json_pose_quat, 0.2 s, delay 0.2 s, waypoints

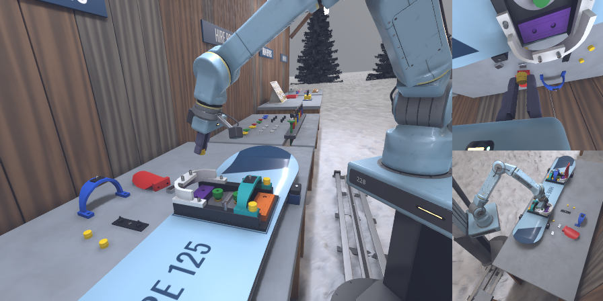R 637 -120 165, 26 -23 -94, 67 74 0, 15. Base. Camera 715 425 325, -25 -92 -30, -96 28 -7
{"arm": {"position": [0.637, -0.120, 0.165], "rotation": [0.163, 0.356, 0.918, -0.061], "gripper": 0.015}, "base": [0.000, 0.000, 0.000]}

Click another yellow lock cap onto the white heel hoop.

{"arm": {"position": [0.595, -0.097, 0.132], "rotation": [0.162, 0.352, 0.920, -0.061], "gripper": 0.009}, "base": [0.000, 0.000, 0.001]}
